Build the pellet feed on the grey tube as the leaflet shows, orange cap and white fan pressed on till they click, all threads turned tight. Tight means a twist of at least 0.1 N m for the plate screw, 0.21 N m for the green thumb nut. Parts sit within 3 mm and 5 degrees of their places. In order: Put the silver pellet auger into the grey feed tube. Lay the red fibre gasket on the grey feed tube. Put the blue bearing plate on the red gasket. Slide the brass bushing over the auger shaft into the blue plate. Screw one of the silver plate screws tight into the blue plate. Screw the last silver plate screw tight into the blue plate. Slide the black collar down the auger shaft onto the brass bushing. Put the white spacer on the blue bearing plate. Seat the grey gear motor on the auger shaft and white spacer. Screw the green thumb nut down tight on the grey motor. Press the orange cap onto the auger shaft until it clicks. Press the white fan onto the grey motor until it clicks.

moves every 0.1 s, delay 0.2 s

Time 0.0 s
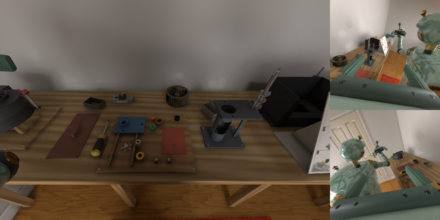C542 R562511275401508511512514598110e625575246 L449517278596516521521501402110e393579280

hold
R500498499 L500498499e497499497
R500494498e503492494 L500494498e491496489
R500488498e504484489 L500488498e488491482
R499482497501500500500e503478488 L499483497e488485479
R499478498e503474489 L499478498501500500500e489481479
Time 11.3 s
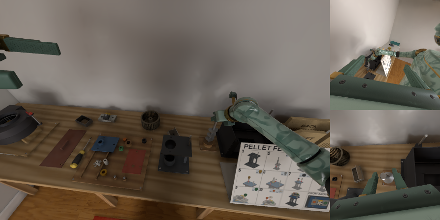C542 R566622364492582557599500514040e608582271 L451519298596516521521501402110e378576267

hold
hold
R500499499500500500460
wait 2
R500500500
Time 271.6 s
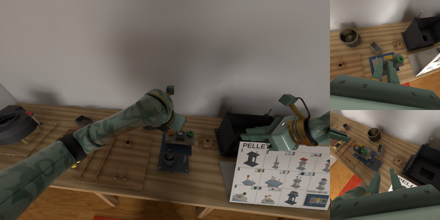C542 R569591317460577550578500563027e637549234 L511596334530583548584500446013e430585300

L503508500
L500503500
hold
hold
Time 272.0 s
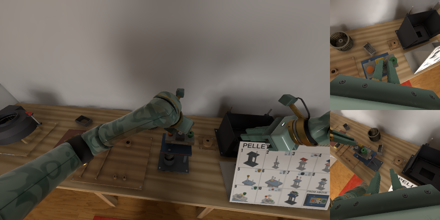C542 R569591317460577550578500563027e638549234 L517599334534582545579500439013e435586299

hold
hold
L498502498
L496505497
L497507498
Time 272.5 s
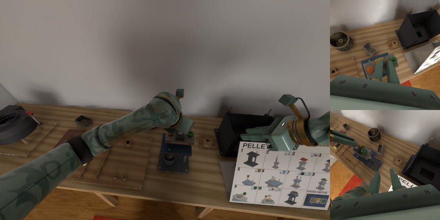C542 R569591317460577550578500563027e638549234 L517599334534582545580500439013e435587299

L499507499
L500506499
L500505500
L500504499500501500500
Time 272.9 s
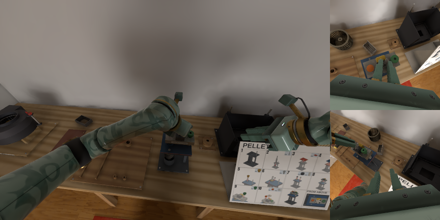C542 R569591317460577550578500563027e638549234 L516602333534582545580500439013e433588298

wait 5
L500499499
hold
hold
L500500499
L500502499
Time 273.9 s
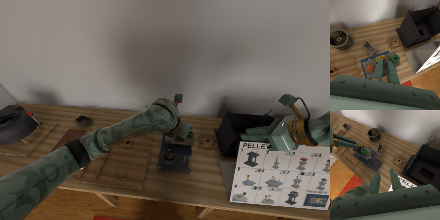C542 R569591317460577550578500563027e638549234 L516603333534582545579500439013e433589297

L500503499
L500503499
L500502499
hold
hold
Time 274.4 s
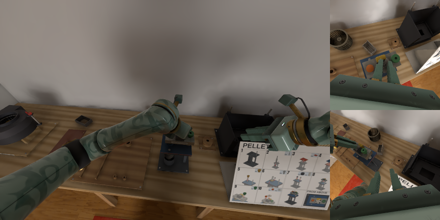C542 R569591317460577550578500563027e638549234 L516604333535582545579500439013e433589297

L500505499
L500509499
L500512499
L500516499
hold
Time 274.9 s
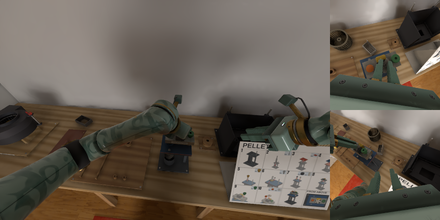C542 R569591317460577550578500563027e638549234 L516604334535581546579500439013e432590297

hold
hold
L501510499
L501505499
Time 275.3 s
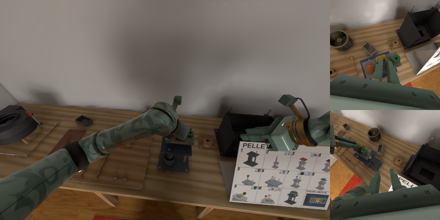C542 R569591317460577550578500563027e638549234 L516605334536581547579501439013e432590296

L501500499
L501496499
hold
hold
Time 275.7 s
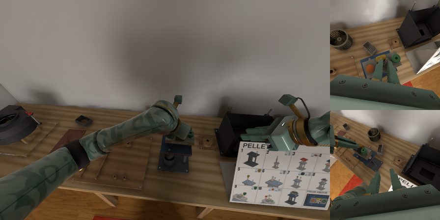C542 R569591317460577550578500563027e638549233 L516605333534582545579501439013e432589296

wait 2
L501495499500500499514
hold
L500496499
hold
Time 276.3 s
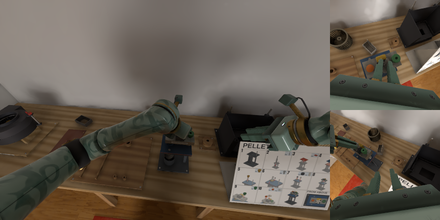C542 R569591317460577550578500563027e638549233 L516605333534583545579500439014e433589297

L498498499e501502499
L498492498e501500501
L493486497e497496503
L484480498
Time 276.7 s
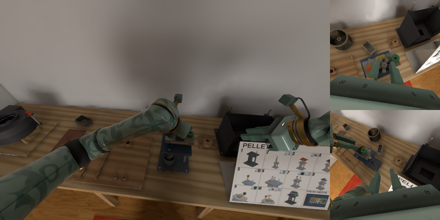C542 R569591317460577550578500563027e638549234 L516603333535582545579500439027e433589297

L473478501
L463479505
L459480507
L461481507e468488498
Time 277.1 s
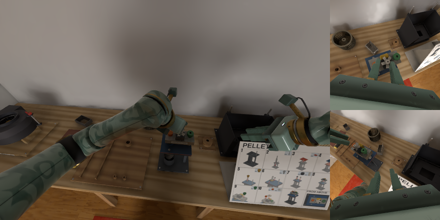C542 R569591317460577550578500563027e637549234 L509595332535582545579500439027e428586299

L470484505
L481489503
L490493502
hold
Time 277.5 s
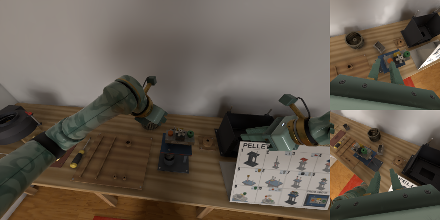C542 R569591317460577550578500563027e638549234 L494588335535582545579500439027e414580298

hold
hold
L499500499
hold
hold
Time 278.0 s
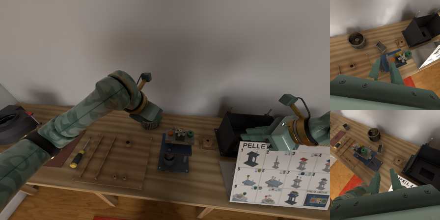C542 R569591317460577550578500563027e638549234 L491586335535582545579500439027e412579298

L500500500
hold
hold
hold
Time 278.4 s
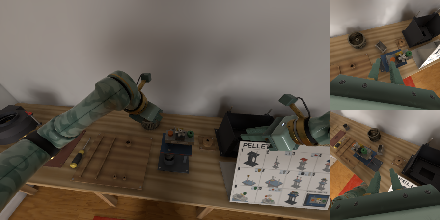C542 R569591317460577550578500563027e638549234 L491586335535582545579500439027e412579298

hold
hold
hold
hold
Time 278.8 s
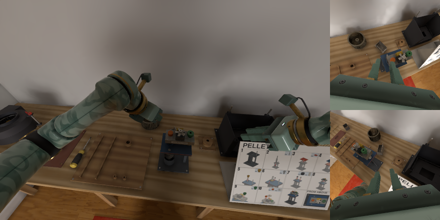C542 R569591317460577550578500563027e638549234 L491586335535582545579500439027e412579298

done
